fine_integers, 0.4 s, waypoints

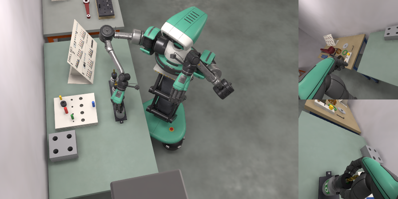R 473 -190 142, 1 0 -100, 100 9 1, 35, tips 15 17 124, 24 68 125, 6 67 125, -10 40 62, -21 40 56. L 438 153 539, 0 0 -100, -100 0 0, 96, tips 15 12 123, 21 -106 124, 4 -106 125, -13 -107 122, -28 -104 102. Base. Camera 1299 337 1834, -49 -19 -85, -47 88 8
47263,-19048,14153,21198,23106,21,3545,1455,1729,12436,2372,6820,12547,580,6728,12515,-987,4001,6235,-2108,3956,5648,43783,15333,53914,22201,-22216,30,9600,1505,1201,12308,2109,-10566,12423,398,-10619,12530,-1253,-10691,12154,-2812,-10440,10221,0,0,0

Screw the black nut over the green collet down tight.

47161,-19028,14099,27981,14286,16,2048,1630,3029,12235,2284,5925,12345,577,6127,12314,-981,3998,5844,-2087,3971,5372,43756,15363,53920,22201,-22216,32,9600,1504,1201,12308,2109,-10566,12423,398,-10619,12530,-1253,-10691,12154,-2812,-10440,10220,-4,4,0
